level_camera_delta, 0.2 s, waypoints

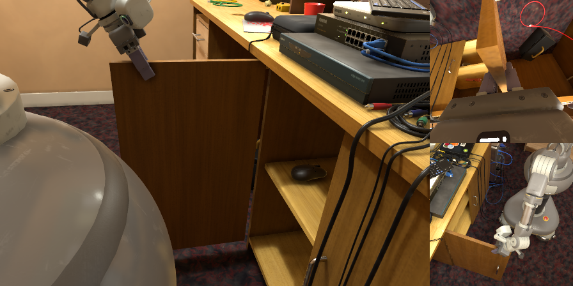R -157 242 770, 46 88 10, -21 0 98, 23. Camera 929, 2 50 87, 100 -4 0

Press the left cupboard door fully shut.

R514499453500481500477
